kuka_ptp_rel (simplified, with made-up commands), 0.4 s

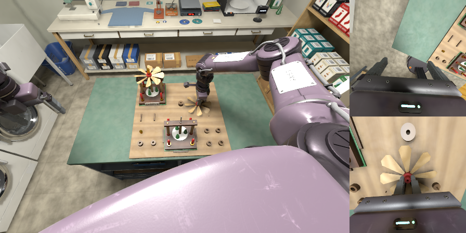R joints 82 42 -121 63 -54 10 47, 541 -369 48, 0 0 -100, 93 -36 0, 17. L joints 125 43 -131 90 -74 25 132, 532 293 323, 0 0 -100, 0 -100 0, 110. Torso joints 899. Base. Head -23 59. Camera 120 -27 735, 48 -21 -86, -39 -92 0

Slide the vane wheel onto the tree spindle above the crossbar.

R: PTP_REL {A1 7.15, A2 3.41, A3 -1.76, A4 7.45, A5 -3.53, A6 -0.16, A7 2.12}
R: GRIP(7.4)
L: PTP_REL {A1 0.29, A2 0.04, A3 0.05, A4 0.07, A5 -0.26, A6 0.15, A7 -0.06}
SET_torso({t1 -2.2})
